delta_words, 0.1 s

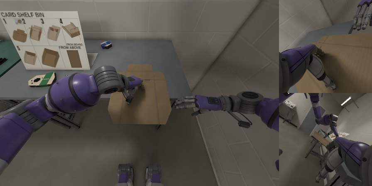R 231 432 196, -50 86 9, -85 -50 15, 96, tips 15 -12 123, 21 106 124, 4 106 125, -13 107 122. L -20 402 276, 2 100 3, -59 3 -81, 96, tips 16 14 122, 21 -106 124, 4 -107 125, -13 -107 122. Base. Head 0 55. Camera 1276, 0 82 57, 100 0 0

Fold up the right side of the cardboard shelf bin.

R left 16 down 24 near 2 tipaway 0t500500500i500500500m500500500r500500500 L left 1 down 13 near 4 tipnear 1t502499500m501507502 B500500500
